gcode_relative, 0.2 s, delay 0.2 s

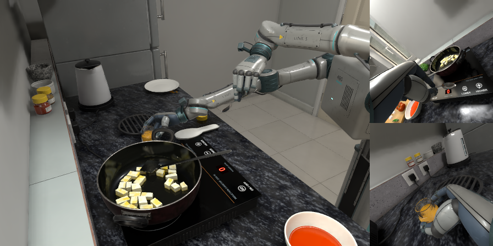R 857 14 40, 58 67 -47, 76 -66 0, 47, tips 15 14 122, 24 76 123, 6 77 123, -8 28 64, -17 31 56. L 551 156 252, 16 23 -96, -62 -73 -28, 0, tips 16 -42 122, 17 -57 121, 7 -33 71, -7 -29 64, -17 -31 57. Camera 720 883 592, 0 -86 -50, -100 2 -3

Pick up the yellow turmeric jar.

T1 G91 G1 X-21.1 Y8.1 Z18.8 A-2.1 B-3.9 C-0.4 S32.7
T2 G91 G1 X0.0 Y0.0 Z0.0 A0.0 B0.0 C0.0 S0.3
